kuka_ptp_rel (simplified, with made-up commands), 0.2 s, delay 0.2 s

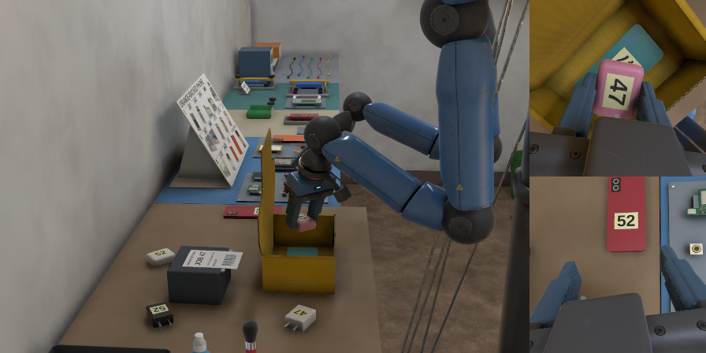R joints 8 -17 127 20 -73 -30, 460 -195 127, 62 25 -74, 38 -93 1, 86. L joints -13 -14 133 9 -101 -26, 375 111 125, 25 -22 -94, -67 -74 -1, 45. Torso joints 773. Base. Camera 32 1414 715, 29 -89 -34, -95 -30 -2

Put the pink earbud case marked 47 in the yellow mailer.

L: PTP_REL {A1 -1.53, A2 -0.45, A3 -6.79, A4 -0.05, A5 7.26, A6 -1.20}
L: GRIP(32.0)
